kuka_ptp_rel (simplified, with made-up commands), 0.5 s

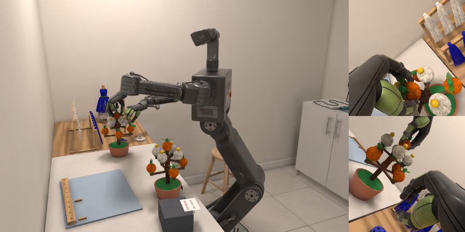R joints 53 40 -64 82 -48 36 98, 554 -58 142, 27 56 -78, 18 77 61, 20, tips 15 29 124, 24 64 126, 7 65 125, -10 40 66, -22 39 60. L joints 102 29 -99 100 64 -95 105, 537 133 248, 0 0 -100, -82 -58 0, 31, tips 15 -19 124, 25 -64 125, 6 -65 125, -10 -43 56, -22 -42 51. Torso joints 452. Base. Camera -263 1544 721, 29 -91 -29, -95 -30 -1

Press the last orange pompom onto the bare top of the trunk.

R: PTP_REL {A1 -0.04, A2 0.07, A3 0.00, A4 0.13, A5 -0.02, A6 -0.06, A7 0.02}
R: GRIP(20.0)
L: PTP_REL {A1 0.35, A2 0.00, A3 0.31, A4 0.01, A5 0.34, A6 -0.36, A7 -0.22}
L: GRIP(16.2)
